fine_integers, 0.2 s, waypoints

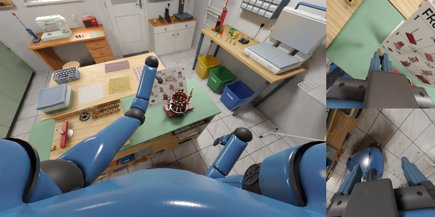R 300 -400 950, 0 0 -100, -34 -94 0, 94. L 682 133 1129, 14 29 -95, 81 -58 -6, 9. Base. Camera 101 1 1704, 56 1 -83, 1 -100 0
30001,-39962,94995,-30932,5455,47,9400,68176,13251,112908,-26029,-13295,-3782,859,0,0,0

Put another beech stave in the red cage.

30007,-39973,94988,-30927,5453,42,9400,68179,7105,113632,-27315,-11528,-4347,0,8,-4,-2
